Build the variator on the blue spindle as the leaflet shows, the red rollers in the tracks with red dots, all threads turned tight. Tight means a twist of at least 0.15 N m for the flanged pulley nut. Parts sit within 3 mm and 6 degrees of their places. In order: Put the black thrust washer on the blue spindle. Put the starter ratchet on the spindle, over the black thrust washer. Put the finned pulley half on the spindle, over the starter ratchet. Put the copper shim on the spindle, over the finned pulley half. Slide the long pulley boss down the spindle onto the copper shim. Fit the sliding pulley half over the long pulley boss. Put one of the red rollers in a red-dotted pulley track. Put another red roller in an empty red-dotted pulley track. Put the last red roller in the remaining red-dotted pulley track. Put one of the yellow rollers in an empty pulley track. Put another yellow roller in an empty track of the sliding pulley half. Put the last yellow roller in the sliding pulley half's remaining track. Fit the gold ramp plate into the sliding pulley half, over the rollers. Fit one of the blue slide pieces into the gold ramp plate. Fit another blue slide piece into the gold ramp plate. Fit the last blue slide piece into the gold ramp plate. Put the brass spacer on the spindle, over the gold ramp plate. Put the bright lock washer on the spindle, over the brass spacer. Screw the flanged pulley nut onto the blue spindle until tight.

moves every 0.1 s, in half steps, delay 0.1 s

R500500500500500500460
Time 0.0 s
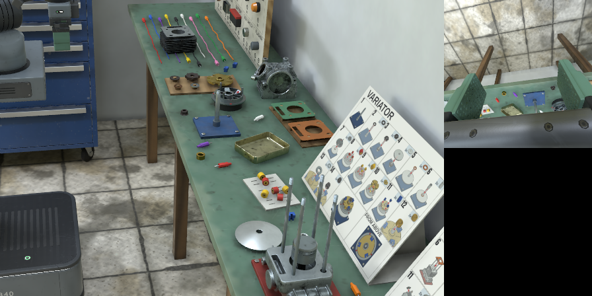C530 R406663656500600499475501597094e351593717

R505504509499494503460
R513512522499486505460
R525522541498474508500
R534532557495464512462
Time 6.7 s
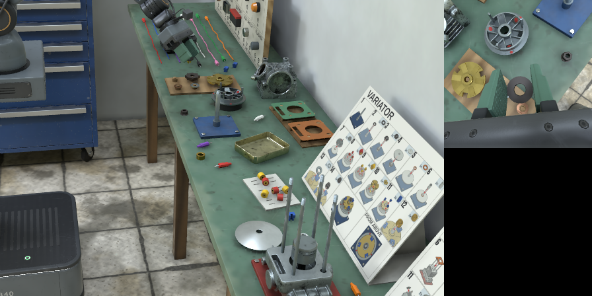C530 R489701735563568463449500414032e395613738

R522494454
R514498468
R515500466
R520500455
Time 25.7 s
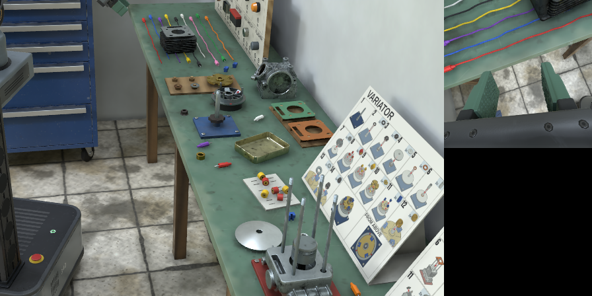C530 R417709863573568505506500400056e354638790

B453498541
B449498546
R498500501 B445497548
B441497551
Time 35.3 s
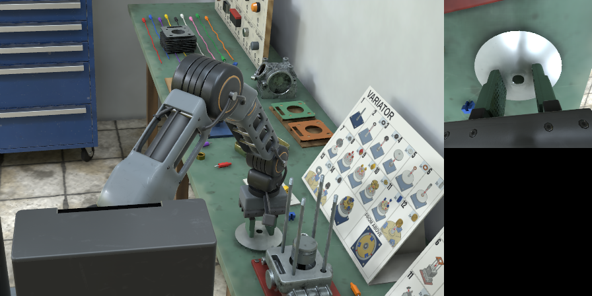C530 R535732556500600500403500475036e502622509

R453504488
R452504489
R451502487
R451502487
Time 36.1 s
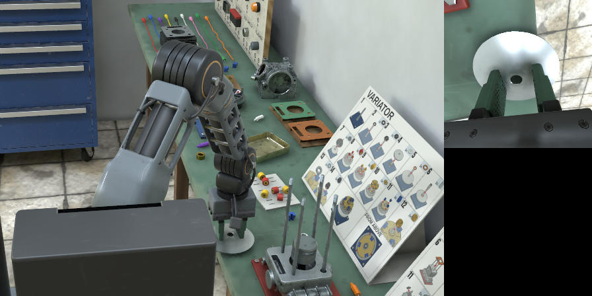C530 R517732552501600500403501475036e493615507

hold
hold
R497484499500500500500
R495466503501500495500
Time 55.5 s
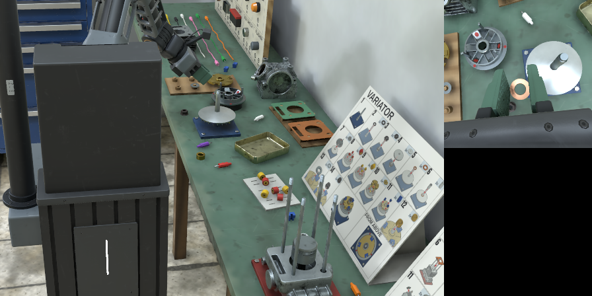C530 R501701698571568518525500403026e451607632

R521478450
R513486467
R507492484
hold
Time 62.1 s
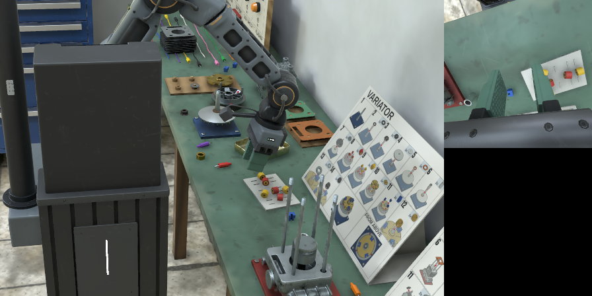C530 R531704582475597498489500599036e478602586

R539518449498558489500
R540522450497558490500
R542524454496560489500
R542524457494560490500
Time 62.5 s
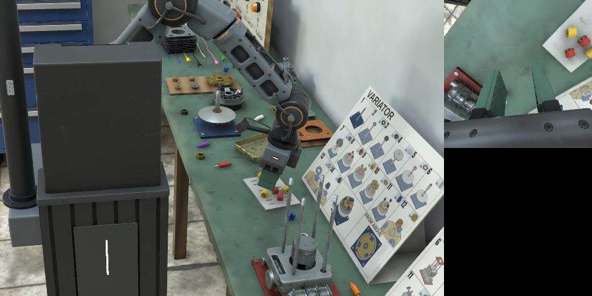C530 R540709570484598506534500594036e484606580

R542526457492558491500
R543526456492558491500
R542526457492560491500
R541526455491560493500
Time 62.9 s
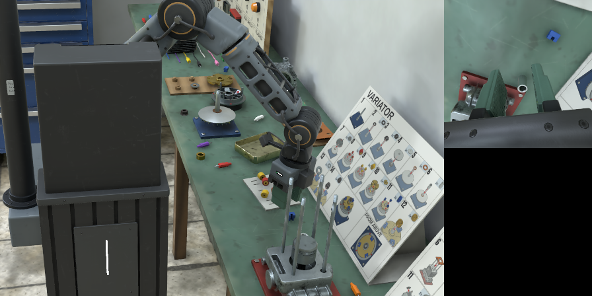C530 R550714560494600506573500568036e489612575

R540526458491556493500
R535524461491550496500
R527516470492540498500
R518510480493528497500
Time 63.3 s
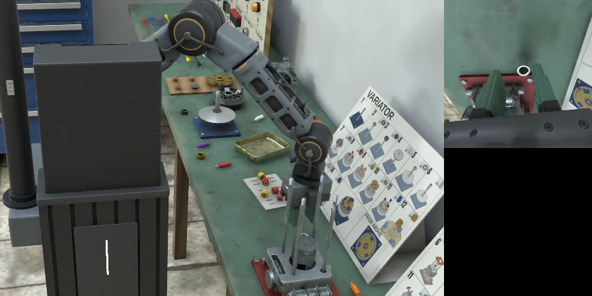C530 R558720551499600502594501533036e495618570

R508506490
hold
R500498500500500500500
R500498500
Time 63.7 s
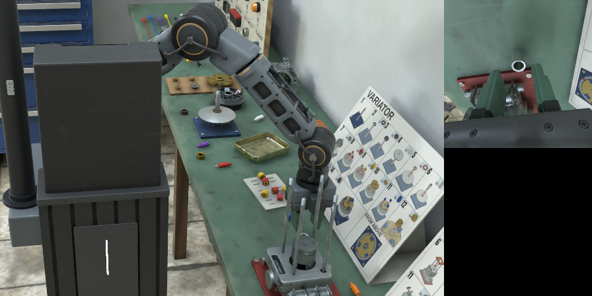C530 R560721550500600500597500525036e497620569

R500502500
R500520500
R500536500
R502536499
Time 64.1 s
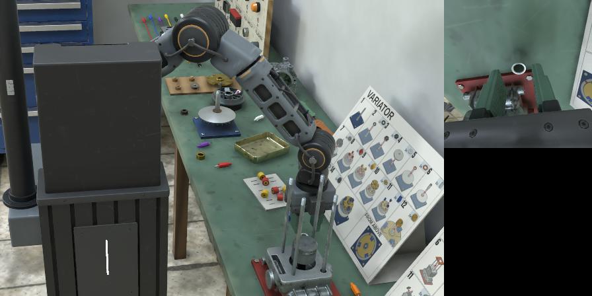C530 R560724549500600500597500525036e497621569

R500530500
R500528500
R498524501
R498514501
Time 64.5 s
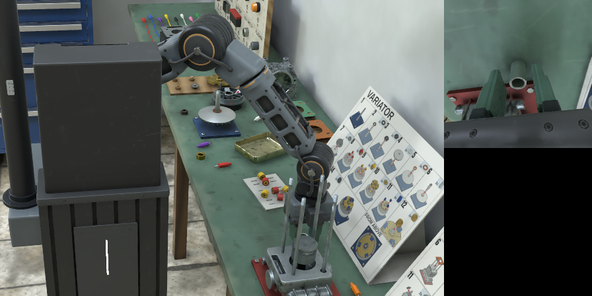C530 R560730549500600500597500525036e500625568

hold
hold
R500500500500500500464
hold
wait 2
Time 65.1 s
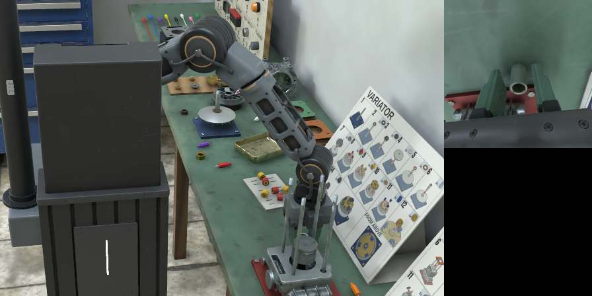C530 R560732549500600500597500525036e501626568

hold
hold
hold
hold
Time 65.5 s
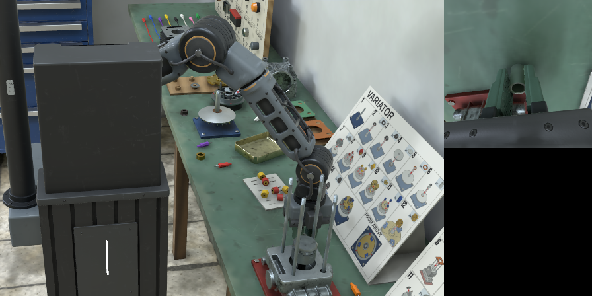C530 R560732549500600500597500525019e501626568

R499480505
R497460514
R488448535
R480442556
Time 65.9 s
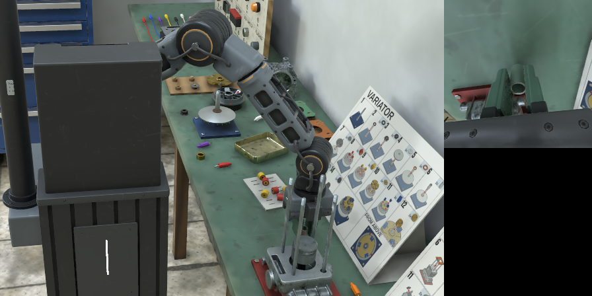C530 R559726552500600500597500525019e499623569

R476436570
R474434574
R473434579
R472438582
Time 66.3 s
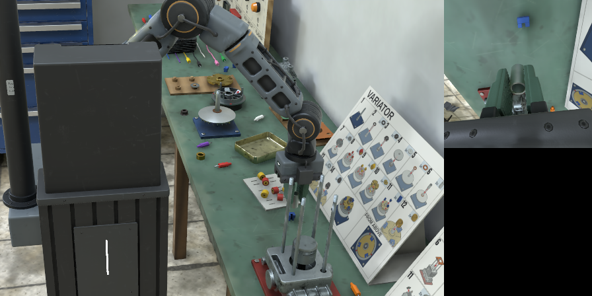C530 R554712567500600500597500525019e490612578

R469446586
R467454589
R467462594
R467470597
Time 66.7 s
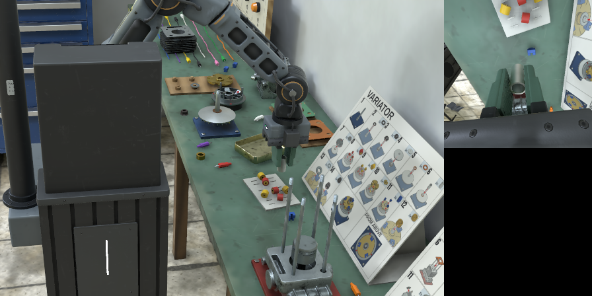C530 R546701586500600500597500525019e479603586

R466480599
R464488600
R464494600
R465498602
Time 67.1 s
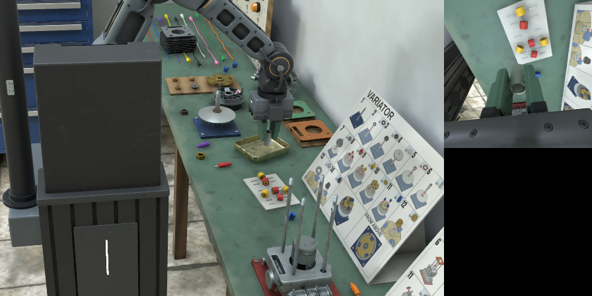C530 R538697608500600500597500525019e472599593

R465502602500500500500
R465502602
R465500602
R465500602
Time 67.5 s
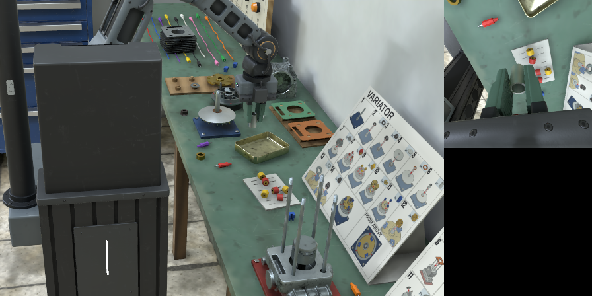C530 R530697630500600499597500525019e468599600

R464502600
R463502601
R464500603
R465500602
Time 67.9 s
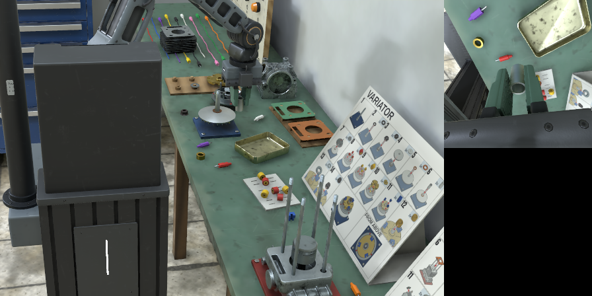C530 R522697652500600499597500525019e467600608

R465502602
R464502600
R466502595
R471502585
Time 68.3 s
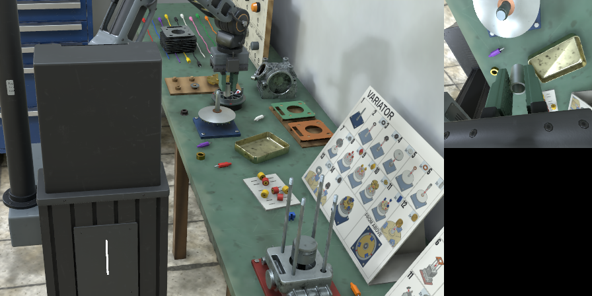C530 R514697674500600500597500525019e467604618

R478502564
R484500544
R493500523
hold
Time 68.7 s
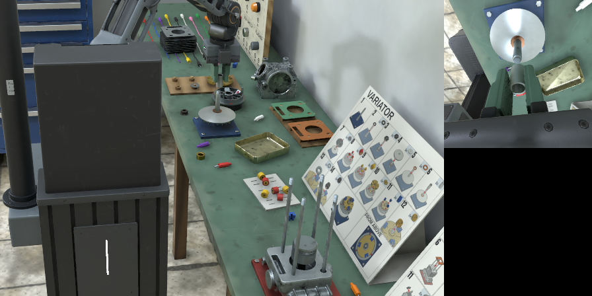C530 R509697687500600500597500525019e467608625

R500500500
hold
R500500500
R500508500
R498516501
